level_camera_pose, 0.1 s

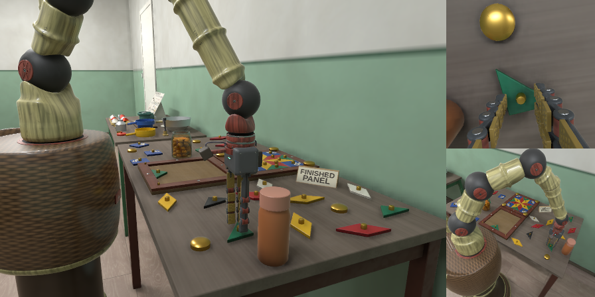R 38 332 687, 0 100 0, -29 0 96, 36. Base. Camera 371, 0 23 97, 100 0 0
R509583422500600500471500596036 B500500500

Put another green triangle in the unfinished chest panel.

R510585422500600500471500596017
